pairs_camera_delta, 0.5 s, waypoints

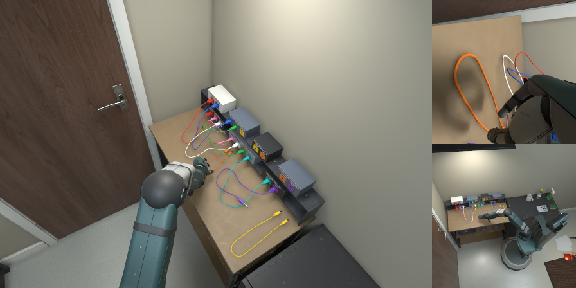R -29 114 1122, 56 24 79, -50 -67 55, 11, tips 15 28 124, 15 65 125, 6 43 75. Base. Camera 977, 3 -65 -76

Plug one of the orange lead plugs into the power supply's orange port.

position x=-1 y=+22 z=+28 rotation rx=+0.6 ry=-0.1 rz=+0.0 grip=+1 thumb thumb_x=+0 thumb_y=+0 thumb_z=+1 index index_x=+1 index_y=+0 index_z=+0 middle middle_x=+0 middle_y=+0 middle_z=+0
